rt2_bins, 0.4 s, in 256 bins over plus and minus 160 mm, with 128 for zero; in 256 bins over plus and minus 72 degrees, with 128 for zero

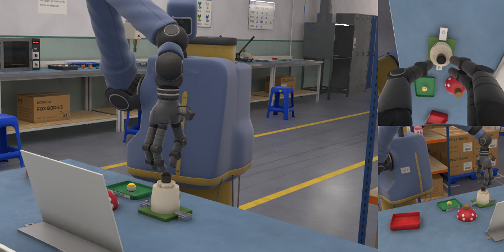R 631 229 947, 0 -1 -100, 97 -24 0, 37, tips 0 -30 177, 15 29 178, -15 29 178. Camera 1954 883 1309, -90 -40 -17, -41 91 3

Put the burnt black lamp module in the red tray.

0 128 129 106 128 128 128 209 128 134 128 128 122 128 128 122 128
